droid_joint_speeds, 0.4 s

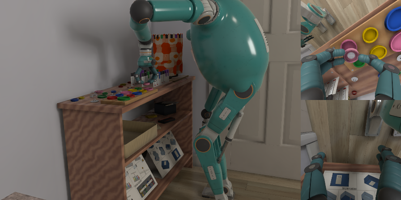R joints 12 6 -17 35 4 -23 -74, 108 -232 265, 0 1 -100, -3 100 1, 126, tips 0 -75 146, 12 74 147, -12 74 147. L joints 83 79 -82 134 -109 72 127, 349 233 769, 1 0 -100, 66 76 1, 29, tips 0 25 130, 12 -20 130, -12 -22 131. Torso joints 418. Base. Camera -175 1651 995, 33 -92 -20, -94 -33 -3

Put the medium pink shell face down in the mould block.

[-0.01, 0.00, 0.00, 0.02, 0.00, -0.01, 0.00, 0.00, 0.000, 0.000, 0.000, 0.000, 0.000, 0.000, 0.000, 0.000, 0.000, -0.02, 0.02, -0.01, 0.04, -0.04, -0.01, 0.03, 0.89, 0.000, 0.000, 0.000, 0.000, 0.000, 0.000, 0.000, 0.000, 0.000, -0.001, 0.000, 0.000, 0.000]
